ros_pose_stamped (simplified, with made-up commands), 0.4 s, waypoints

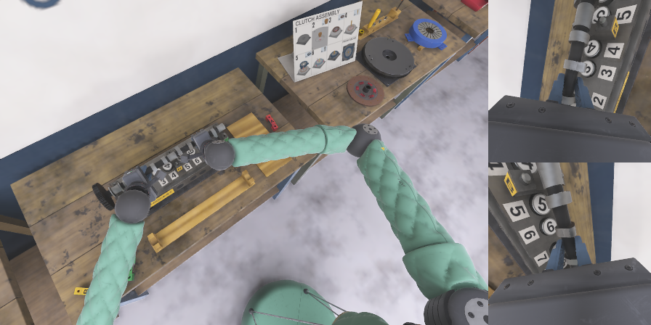R 889 -53 164, 70 1 -71, 71 1 70, 21. L 889 150 161, 66 -32 -68, -72 -1 -70, 21. Base. Camera 481 118 983, 28 -30 -91, -59 -80 8
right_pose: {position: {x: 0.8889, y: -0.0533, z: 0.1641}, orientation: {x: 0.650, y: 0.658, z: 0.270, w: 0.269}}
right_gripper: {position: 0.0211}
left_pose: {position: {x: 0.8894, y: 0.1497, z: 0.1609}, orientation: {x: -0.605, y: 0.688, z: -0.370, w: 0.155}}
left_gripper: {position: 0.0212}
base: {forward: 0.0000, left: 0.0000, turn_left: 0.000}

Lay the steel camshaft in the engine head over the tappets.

right_pose: {position: {x: 0.8896, y: -0.0538, z: 0.1584}, orientation: {x: 0.652, y: 0.655, z: 0.272, w: 0.268}}
right_gripper: {position: 0.0000}
left_pose: {position: {x: 0.8866, y: 0.1508, z: 0.1618}, orientation: {x: -0.601, y: 0.689, z: -0.374, w: 0.158}}
left_gripper: {position: 0.0002}
base: {forward: -0.0004, left: 0.0002, turn_left: 0.000}
